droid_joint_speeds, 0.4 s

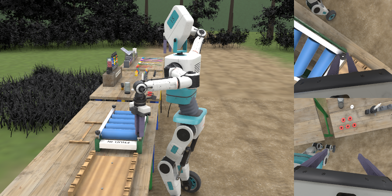R joints 9 130 19 96 -45 108 -162, 309 -403 427, 0 0 -100, 0 -100 0, 128. L joints 85 134 -89 93 94 -87 -159, 65 689 116, 0 0 -100, -88 47 0, 25. Torso joints 367. Base. Camera -497 1870 721, 39 -87 -29, -91 -41 1

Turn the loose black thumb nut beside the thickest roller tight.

[0.00, 0.00, 0.00, 0.00, 0.00, 0.00, 0.00, 0.00, 0.00, 0.00, 0.00, 0.00, 0.00, 0.00, 0.00, 0.71, 0.000, 0.000, 0.000, 0.000]
